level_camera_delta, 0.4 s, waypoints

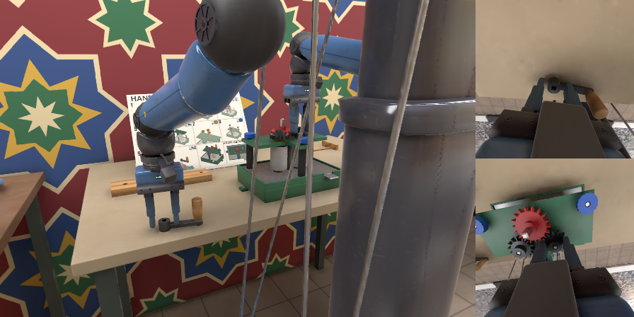R 181 163 847, 0 100 0, 92 0 40, 34. L -170 311 582, 0 100 0, 96 0 27, 40. Base. Camera 337, -1 29 96, 100 2 0

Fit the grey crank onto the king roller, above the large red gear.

R500500500 L500500500500500500460 B500500500
